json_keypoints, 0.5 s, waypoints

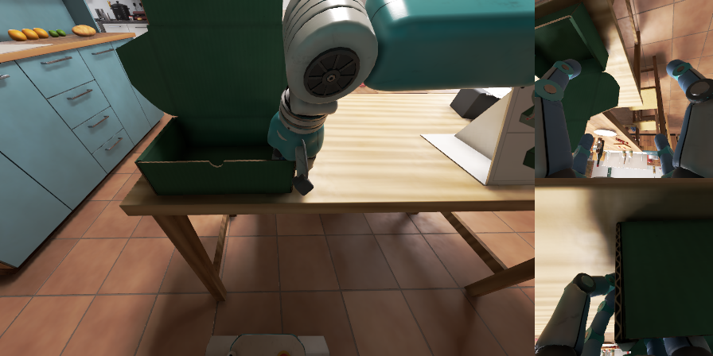R 439 -38 799, 43 4 -90, 62 71 33, 11, tips 0 -12 123, 11 0 123, 0 12 123, -12 0 123. L 417 310 1035, 42 -20 -88, -42 82 -38, 114, tips 0 64 123, 64 0 123, 0 -63 123, -64 0 123. Base. Head 0 43. Camera 160 0 1012, 73 0 -68, 0 -100 0
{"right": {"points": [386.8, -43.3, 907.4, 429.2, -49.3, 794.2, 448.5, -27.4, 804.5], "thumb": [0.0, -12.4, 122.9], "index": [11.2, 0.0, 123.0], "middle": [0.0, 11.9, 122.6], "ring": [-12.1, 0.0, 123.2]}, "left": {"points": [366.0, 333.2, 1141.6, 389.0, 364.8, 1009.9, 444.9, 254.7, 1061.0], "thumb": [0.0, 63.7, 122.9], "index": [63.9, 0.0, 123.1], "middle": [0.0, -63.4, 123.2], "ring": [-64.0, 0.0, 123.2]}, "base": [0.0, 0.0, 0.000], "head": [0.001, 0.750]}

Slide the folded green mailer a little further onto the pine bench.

{"right": {"points": [386.5, -43.6, 907.3, 424.1, -54.8, 791.6, 453.1, -22.0, 807.2], "thumb": [0.0, -23.4, 122.4], "index": [22.7, 0.0, 122.7], "middle": [0.0, 22.9, 122.2], "ring": [-23.0, 0.0, 122.7]}, "left": {"points": [366.2, 333.0, 1142.1, 389.0, 364.7, 1010.4, 444.9, 254.6, 1061.4], "thumb": [0.0, 64.4, 123.0], "index": [64.0, 0.0, 123.0], "middle": [0.0, -63.9, 123.9], "ring": [-64.4, 0.0, 122.9]}, "base": [0.1, 0.0, 0.000], "head": [0.000, 0.749]}
